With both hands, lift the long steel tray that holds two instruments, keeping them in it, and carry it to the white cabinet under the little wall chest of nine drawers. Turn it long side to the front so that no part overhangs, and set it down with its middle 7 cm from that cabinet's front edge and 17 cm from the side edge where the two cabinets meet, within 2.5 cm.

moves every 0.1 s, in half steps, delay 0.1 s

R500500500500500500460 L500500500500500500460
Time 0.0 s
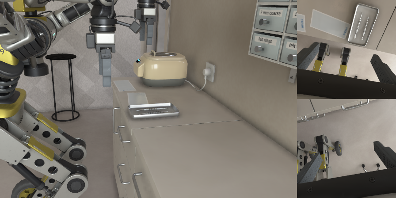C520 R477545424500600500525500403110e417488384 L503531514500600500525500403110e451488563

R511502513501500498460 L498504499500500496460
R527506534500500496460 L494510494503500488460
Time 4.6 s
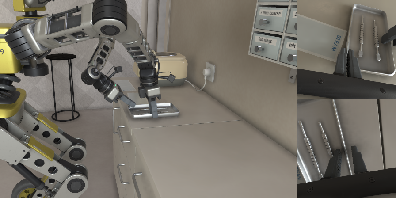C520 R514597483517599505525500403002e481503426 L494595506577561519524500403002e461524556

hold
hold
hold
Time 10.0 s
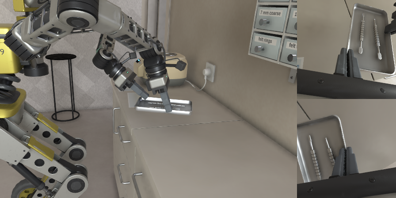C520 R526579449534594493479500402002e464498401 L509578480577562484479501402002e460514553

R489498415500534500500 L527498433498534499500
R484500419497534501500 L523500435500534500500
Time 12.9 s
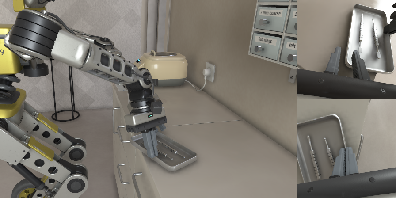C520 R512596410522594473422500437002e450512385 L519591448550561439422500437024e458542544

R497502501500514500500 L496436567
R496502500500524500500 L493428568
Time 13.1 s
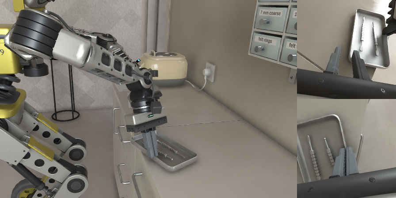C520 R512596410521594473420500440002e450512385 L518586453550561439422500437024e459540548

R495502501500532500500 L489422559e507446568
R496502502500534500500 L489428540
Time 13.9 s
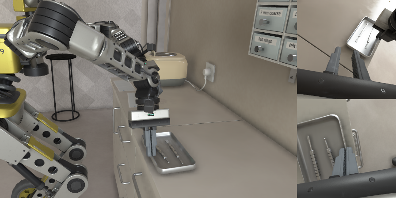C520 R511596411509594467403500474002e458508391 L515568465550561438422500437024e460527565

hold
hold
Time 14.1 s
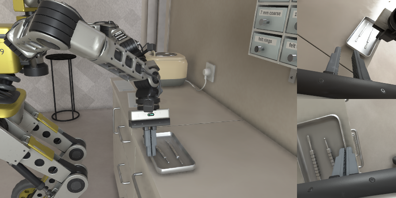C520 R511596411509594467403500475002e458508391 L515568465550561438422500437024e460527565

R500502500500500500522
hold
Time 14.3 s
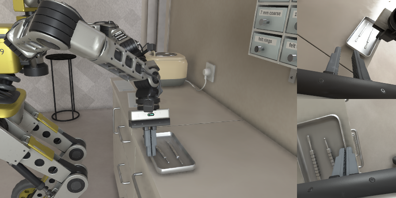C520 R511596411509594467403500475005e458508391 L515568465550561438422500437024e460527565

hold
hold
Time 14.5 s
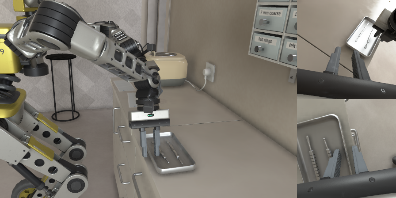C520 R511597411509594467403500475024e458508391 L515568465550561438422500437024e460527565

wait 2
R500476500
R497450501
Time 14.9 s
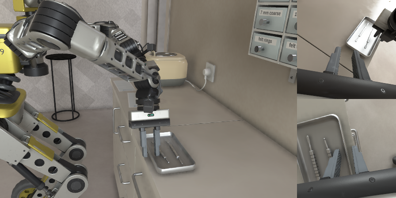C520 R511596411509594467403500475024e458508391 L515568465550561438422500437024e460527565

R487428502
R479416504
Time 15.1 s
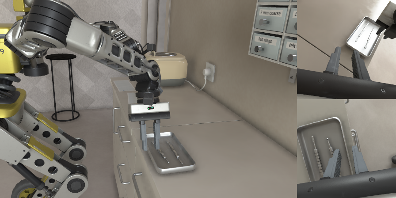C520 R510590411509594467403500475024e456507390 L515568465550561438422500437024e460527565

R468412507
R461418508e458514473 L500500500
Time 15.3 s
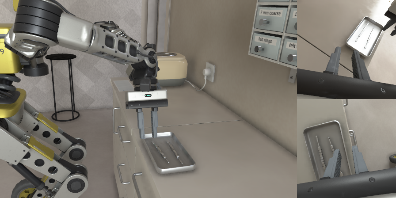C520 R507578412509594467403501475024e449506386 L515568465549561438422500437024e460527565

R461434508
R466452506
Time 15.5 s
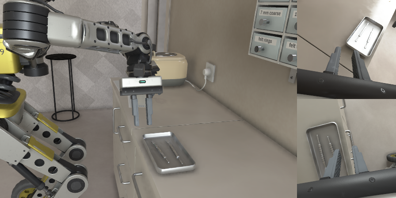C520 R503572413510594467403501475024e446507384 L515568465549561438422500437024e460527565

R479472504
hold
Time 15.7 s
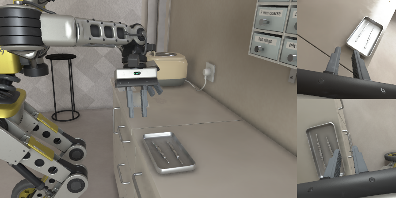C520 R500567414509594467403501475024e444509382 L515568465550561438422500437024e460527565

hold
hold
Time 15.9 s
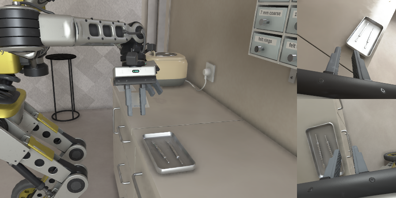C520 R500567414509594467403500475024e443509382 L515568465550561438422500437024e460527565

hold
hold
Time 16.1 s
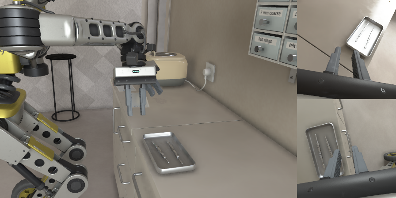C520 R500567414509594467403500475024e443509382 L515568465550561438422500437024e460527565

hold
hold
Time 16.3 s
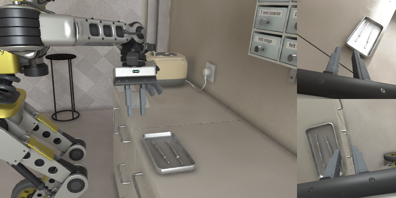C520 R500567414509594467403500475024e443509382 L515568465550561438422500437024e460527565

hold
hold
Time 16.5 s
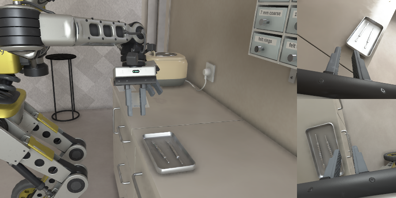C520 R500567414509594467403500475024e443509382 L515568465550561438422500437024e460527565

done
